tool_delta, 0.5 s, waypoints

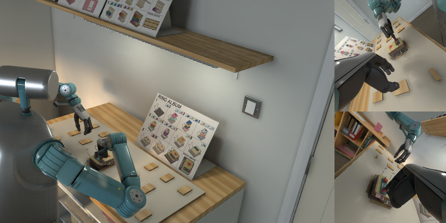R -236 930 1355, -11 98 19, -48 -22 85, 0, tips 21 44 80, 17 48 125, 6 43 74. L -367 910 1550, 0 100 0, -86 0 52, 34, tips 14 -22 125, 23 -71 126, 7 -72 125. Base. Camera 1005, 3 44 90, 100 -8 0

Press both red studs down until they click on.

R499496510503501500500t501500500i500500500m500500501 L500500500500500457501t500500500i500500500m500500500 B500500500
